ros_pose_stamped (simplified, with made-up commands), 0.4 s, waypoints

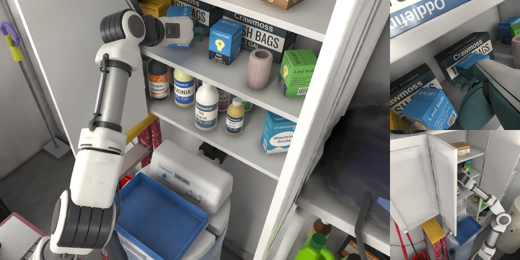R 839 -172 1520, 67 49 -56, 59 -81 0, 85, tips 15 -3 124, 21 97 126, 4 97 125, -12 98 122. Camera 168 -639 1991, 59 36 -73, 53 -85 1
pose: {position: {x: 0.8386, y: -0.1725, z: 1.5202}, orientation: {x: -0.839, y: -0.273, z: -0.448, w: 0.144}}
gripper: {position: 0.0848}
thumb: {thumb_x: 0.0150, thumb_y: -0.0029, thumb_z: 0.1242}
index: {index_x: 0.0210, index_y: 0.0969, index_z: 0.1257}
middle: {middle_x: 0.0041, middle_y: 0.0969, middle_z: 0.1253}
ring: {ring_x: -0.0124, ring_y: 0.0975, ring_z: 0.1217}

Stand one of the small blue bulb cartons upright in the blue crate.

pose: {position: {x: 0.8532, y: -0.1658, z: 1.5219}, orientation: {x: -0.835, y: -0.269, z: -0.458, w: 0.144}}
gripper: {position: 0.0855}
thumb: {thumb_x: 0.0151, thumb_y: -0.0033, thumb_z: 0.1236}
index: {index_x: 0.0210, index_y: 0.0973, index_z: 0.1254}
middle: {middle_x: 0.0040, middle_y: 0.0968, middle_z: 0.1253}
ring: {ring_x: -0.0125, ring_y: 0.0974, ring_z: 0.1217}
